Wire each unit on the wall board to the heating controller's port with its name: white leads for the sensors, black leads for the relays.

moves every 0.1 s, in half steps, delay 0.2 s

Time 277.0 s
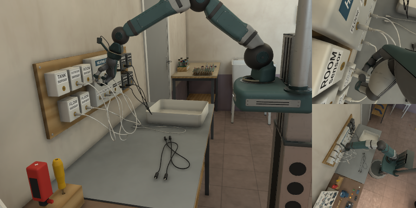C517 R429554524432559456522574564001t518534606i519556608m507544563e543473520

R487498501503492497500
R486498502503494497500
R488500505
R490498504
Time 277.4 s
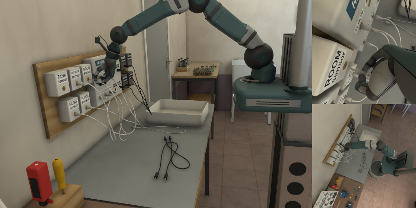C517 R427554524435561454521572566001t518534606i519556608m507544563e542475520

R491496502500502503500
R496494504497510511500
R500492506493518520500
R503490506490522522500
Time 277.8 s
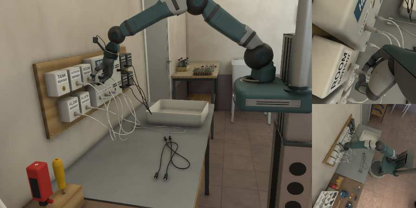C517 R425553525431558456520574565001t518534606i519556608m507544563e541475520

R501492504489520521500
R500496503497506506500
R499500501505492490500
R499500501505490490500
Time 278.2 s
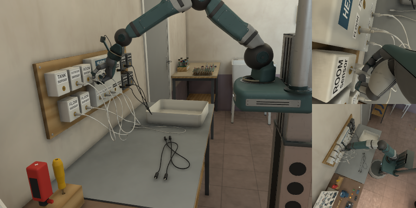C517 R425551526420546462518580558001t518534606i519556608m507544563e545472520

hold
R500500500
hold
hold
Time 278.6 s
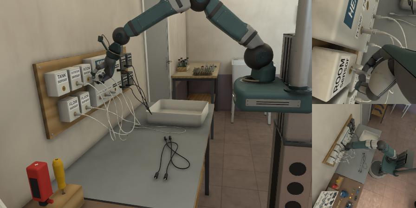C517 R425551526424551459519577561001t518534606i519556608m507544563e544473520

hold
hold
R513502496502496496500
R524506491503492494500
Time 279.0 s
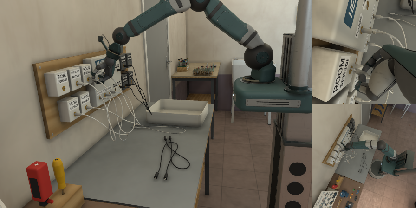C517 R425552526424551459519577561001t518534606i519556608m507544563e544473520

R520510490506488492500
R512512492506486489500
R503510497503490492500
hold
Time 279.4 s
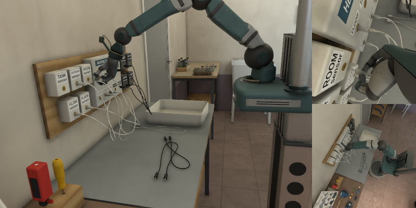C517 R429554524431557456519574565001t518534606i519556608m507544563e544472520

hold
R501498499500500500500
hold
hold
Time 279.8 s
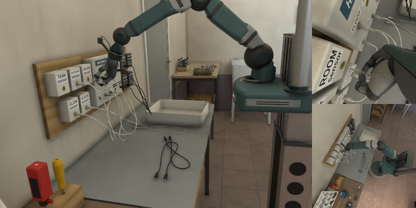C517 R429554524432558455519573566001t518534606i519556608m507544563e544472520

R490498504
R480496505
R480498505
R486498505
R491496505
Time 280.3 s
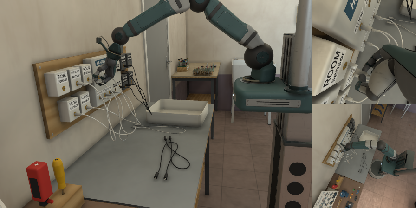C517 R426554524432558455519573566001t518534606i519556608m507544563e542474520

R493494504500502503500
R496494504497510508500
R498492504492518515500t499506497m500501499
R500490503489522518500
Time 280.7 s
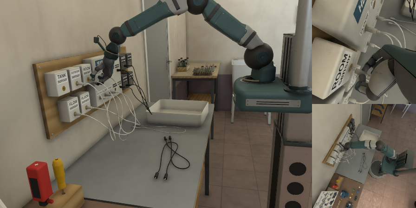C517 R424553525431557456519573565001t518534606i519556608m507544563e542475520

R500494503489520515500
R498496504497504503500
R498498504506490492500
R499500501506490492500
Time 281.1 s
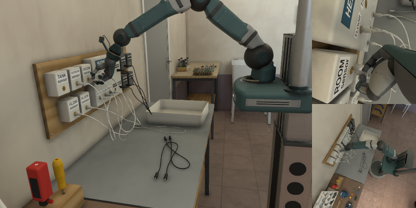C517 R424552526420547462519580558001t517535606i519556608m507545562e544472520

R499500501502496496500
hold
hold
Rt501508496i502490494m500500501
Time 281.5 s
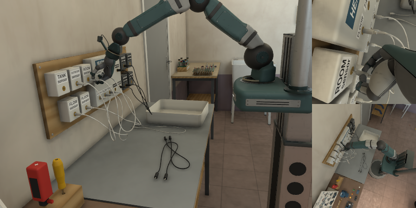C517 R424552526424551460520577561001t517535606i519556608m507545562e543473520

R497498500t503516490i504483488m500499502
R493498501t504525483i506476480
R489498502m500500501
R486496502t504526482i506474479m500500499
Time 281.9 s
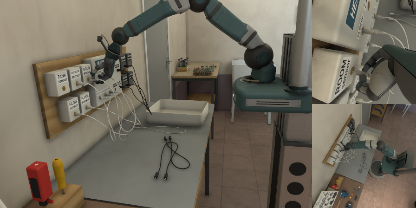C517 R424551526424551460520577561000t517535606i519556608m507545564e543474520

R484496503
R484496503m500500499
R480498505
R480496505i507473477
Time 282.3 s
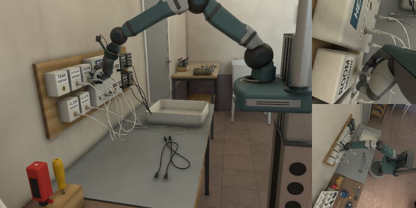C517 R422551527424551460520577561000t516536606i518557609m507545563e541475520

R480498505
R484498503
hold
hold
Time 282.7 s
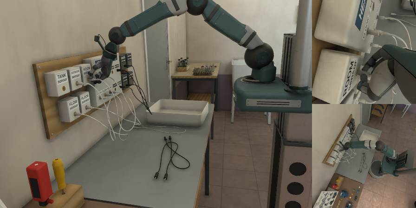C517 R421551527424552460520577561000t515537605i518557609m507545563e540477521

R490498501
R496498498t505520487i505478484
R497498497t502507497i502492496
R500494500t500499500i500501500
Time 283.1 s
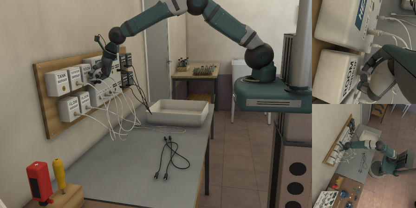C517 R421551527424551460520577561000t515537605i518557609m507545563e540476521

R515484508500500500500t500497500i500503500
R535474512500502500500t499494500i499505499
R565470503t500490502i498510498m500499505
R585470490501498499500t501494501i499508499m500498507
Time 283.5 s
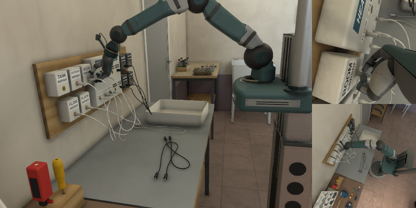C517 R424548529424551461520577560003t515534605i518560609m507545563e544472521

R599476478506488497500t502497500i500504499m500498508
R599488472510478496500m500500506
R583506476519464494500t501500500i500499500m500501504
R559524482526452493500
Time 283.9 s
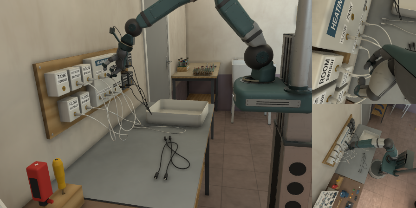C517 R444543525427553457516574565012t517528606i518567608m507543571e561459519

R538534485527446491500
R529536487527446491500m500500501
R527536489527446491500
R526536490527444491500
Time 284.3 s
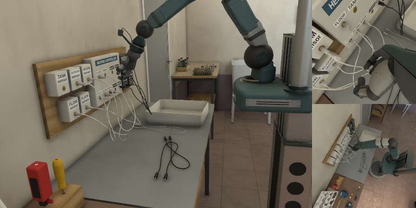C517 R454549521446565446495562579012t517528606i517566608m507544573e565457518

R525538488526444493500
R525538486524446491500
R525536486524444491500
R526536487523444493500
